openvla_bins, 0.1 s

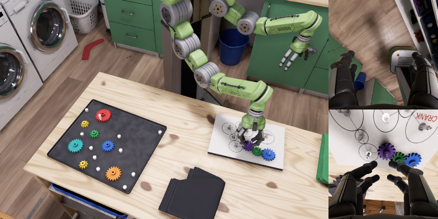R 368 139 1226, 0 80 59, 99 8 -12, 25, tips 19 -20 147, 18 20 146, -18 17 145, -18 -17 145. L 697 -258 1518, 4 62 78, -85 43 -30, 126, tips 18 74 147, 18 -74 147, -18 -74 147, -18 74 147. Base. Camera 1148, -4 -62 -78

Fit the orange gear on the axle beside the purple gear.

111 128 123 128 130 130 52 128 128 128 128 128 128 128 129 128 128 128 128 128 128 128 128 128 128 255 128 128 128 128 128 128 128 128 128 128 128 128 128 128 128
